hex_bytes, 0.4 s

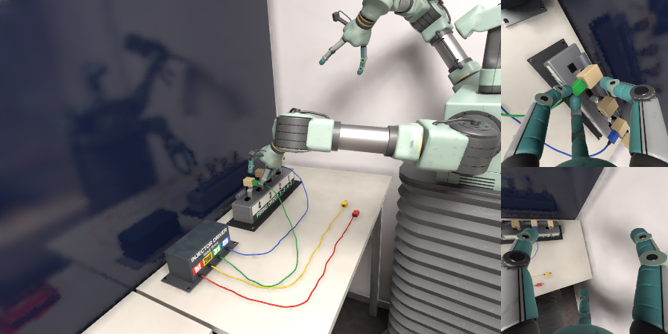R 321 64 1153, -28 68 68, 92 -3 40, 142, tips 0 -82 147, 71 41 147, -71 41 147. L -22 448 1058, -53 79 32, -67 -62 41, 41, tips 0 35 147, 14 -23 151, -6 -22 149. Base. Camera 630, -4 36 93, 99 11 0

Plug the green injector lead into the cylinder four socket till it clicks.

80A7F08188008008000008008008008008008008008008007F86E87B0800800800E328008008008008008008008008008068007FE
